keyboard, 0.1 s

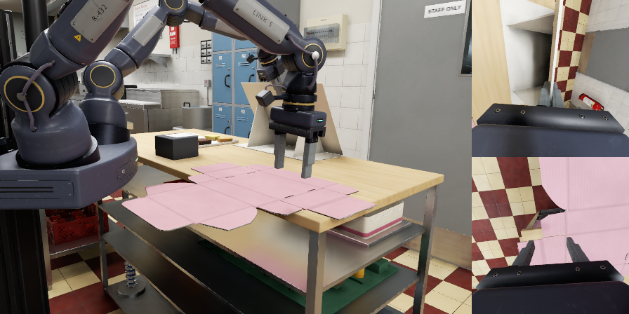R 119 170 718, -4 100 6, -63 -7 78, 65. L 169 31 1378, 38 87 32, 68 -49 55, 3. Base. Camera 1103, 0 20 98, 100 -1 0

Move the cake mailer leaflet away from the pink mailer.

L> z40
